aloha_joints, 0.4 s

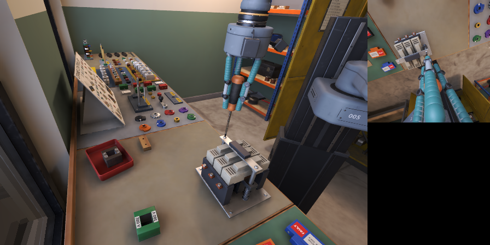R joints 3 81 16 111 -18 60 -84, 246 -338 1118, -2 -3 -100, -26 -96 3, 28. Torso joints 883. Base. Camera 732 -283 1345, -78 -32 -54, -41 91 4
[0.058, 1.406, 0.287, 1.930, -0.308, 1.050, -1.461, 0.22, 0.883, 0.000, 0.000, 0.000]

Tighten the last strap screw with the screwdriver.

[0.023, 1.433, 0.325, 1.881, -0.329, 1.097, -0.523, 0.15, 0.883, 0.000, 0.000, 0.000]
